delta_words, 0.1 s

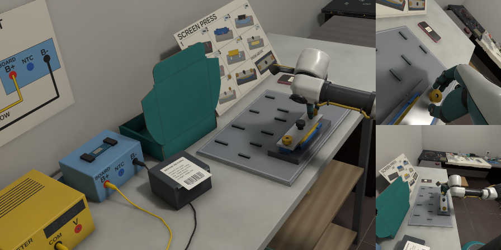R 279 700 1135, 0 100 1, 41 -1 91, 31, tips 15 23 124, 24 68 126, 6 70 125, -10 41 66, -22 39 60. Base. Camera 771, -6 53 85, 99 12 0

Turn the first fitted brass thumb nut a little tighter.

R left 1 down 1 away 1 cw 7 close 8t500504500i500494500m500496500r500500500l500500500 B500500500
